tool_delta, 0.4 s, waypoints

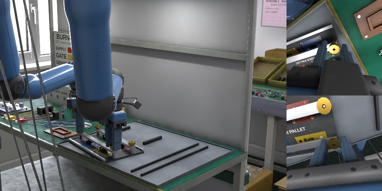R -98 511 1381, 0 100 0, 56 -1 -83, 34. L -236 513 1571, 0 100 0, -7 0 100, 34. Base. Camera 572, 0 24 97, 100 0 0

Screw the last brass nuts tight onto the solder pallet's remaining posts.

R499500500500500478486 L500500500500500478486 B500500500
